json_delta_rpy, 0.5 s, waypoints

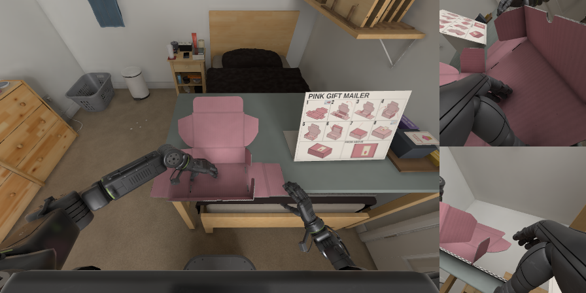R 364 -248 824, 74 58 -34, 37 8 93, 81, tips 13 -11 103, 18 89 104, 3 90 105, -10 90 102, -24 88 86. L 446 66 813, 1 -3 -100, -17 98 -3, 81, tips 13 10 102, 18 -89 104, 3 -90 105, -11 -91 102, -23 -88 86. Base. Head 0 52. Camera 124 0 1436, 62 0 -79, 0 -100 0

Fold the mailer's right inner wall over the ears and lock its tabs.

{"right": {"position": {"x": 37.3, "y": 1.3, "z": 7.2}, "rotation": {"roll": 0.3, "pitch": 0.8, "yaw": 0.3}, "thumb": {"thumb_x": 0.5, "thumb_y": -0.2, "thumb_z": -0.1}, "index": {"index_x": -0.8, "index_y": 0.5, "index_z": 0.3}, "middle": {"middle_x": 0.1, "middle_y": -0.5, "middle_z": -0.2}, "little": {"little_x": 0.0, "little_y": 0.1, "little_z": 0.0}}, "left": {"position": {"x": -2.0, "y": 1.7, "z": -10.4}, "rotation": {"roll": 1.0, "pitch": 0.8, "yaw": 0.0}, "grip": 0.90, "thumb": {"thumb_x": 2.8, "thumb_y": -4.2, "thumb_z": 1.0}, "index": {"index_x": 0.0, "index_y": -0.1, "index_z": 0.3}, "middle": {"middle_x": 0.2, "middle_y": 8.7, "middle_z": 2.5}, "ring": {"ring_x": 0.0, "ring_y": 0.2, "ring_z": 0.1}, "little": {"little_x": 0.0, "little_y": -0.1, "little_z": 0.2}}, "base": {"forward": 0.0, "left": -0.1, "turn_left": 0.0}}
